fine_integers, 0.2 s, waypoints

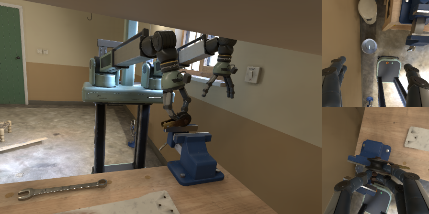R 765 26 197, 18 27 -95, 31 -93 -21, 13, tips 0 -15 145, 12 23 146, -12 7 146. L 596 300 245, 0 0 -100, 0 -100 0, 126, tips 0 75 145, 12 -74 147, -12 -74 147. Camera 1295 -257 357, -90 36 -23, 35 93 10
76504,2613,19718,-28467,-4176,-3168,1275,0,-1494,14473,1152,2273,14628,-1152,708,14635,59598,30013,24548,31414,-7,-15,12610,0,7515,14544,1152,-7410,14652,-1151,-7410,14652

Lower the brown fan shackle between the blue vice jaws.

73640,7026,19488,-28323,-4385,-2591,0,0,-5,13810,1152,1028,14231,-1151,-541,14036,59605,30013,24578,31415,-6,-4,12610,0,7515,14544,1152,-7410,14652,-1151,-7410,14652
